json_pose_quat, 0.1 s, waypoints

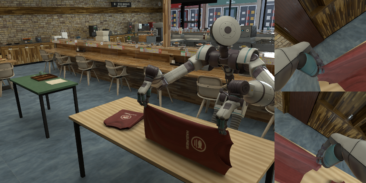R 880 -210 304, -6 0 -100, 100 -1 -6, 0, tips 23 50 153, 31 67 155, 4 58 153. L 896 395 303, -5 0 -100, -100 2 5, 0, tips 22 -45 154, 31 -63 155, 6 -65 154. Base. Camera 2020 898 909, -66 -69 -30, -71 70 -4
{"right": {"position": [0.880, -0.210, 0.304], "rotation": [0.019, -0.710, -0.704, 0.020], "gripper": 0.000, "thumb": [0.023, 0.050, 0.153], "index": [0.031, 0.067, 0.155], "middle": [0.004, 0.058, 0.153]}, "left": {"position": [0.896, 0.395, 0.303], "rotation": [0.019, 0.701, -0.712, -0.019], "gripper": 0.000, "thumb": [0.022, -0.045, 0.154], "index": [0.031, -0.063, 0.155], "middle": [0.006, -0.065, 0.154]}, "base": [0.000, 0.000, 0.000]}

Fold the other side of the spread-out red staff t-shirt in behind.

{"right": {"position": [0.884, -0.210, 0.303], "thumb": [0.027, 0.086, 0.136], "index": [0.029, 0.041, 0.143], "middle": [0.007, 0.049, 0.148]}, "left": {"position": [0.899, 0.394, 0.302], "rotation": [0.019, 0.701, -0.713, -0.019], "thumb": [0.026, -0.086, 0.135], "index": [0.028, -0.036, 0.142], "middle": [0.007, -0.054, 0.148]}, "base": [-0.001, 0.000, 0.000]}
